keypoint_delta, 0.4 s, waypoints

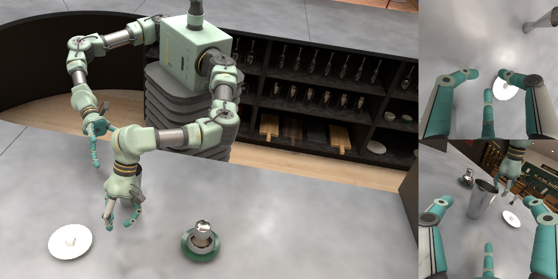R -258 814 934, 51 18 -84, -86 5 -51, 135, tips 0 -76 147, 65 38 147, -65 38 147. L -174 832 655, -13 92 -36, -34 -38 -86, 41, tips 0 29 146, 24 -14 146, -24 -14 146. Camera 942, 6 62 78, 100 -10 0

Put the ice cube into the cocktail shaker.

R500500500504500503496500498t500500500i500500500m501500500 L404543512488467465485492465t500502501i502498501m497498501
